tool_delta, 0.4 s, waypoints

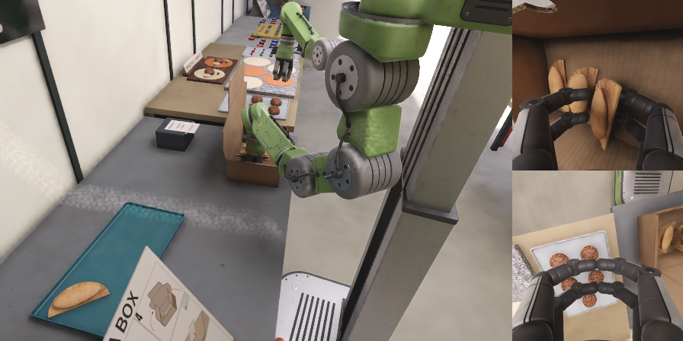R 139 503 1349, -4 99 -13, -34 -14 -93, 0, tips 19 -7 130, 18 6 131, -18 6 130, -18 -7 130. L 47 673 1027, 7 87 48, -12 49 -86, 18, tips 19 17 130, 18 -17 129, -18 -18 129, -18 19 130. Base. Camera 697, 4 58 81, 100 -7 0

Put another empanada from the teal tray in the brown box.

R500500500t500502500i500498498m500498499r500502499 L500509499496500500514t500509501i500491501m500492501r500509500 B500500500
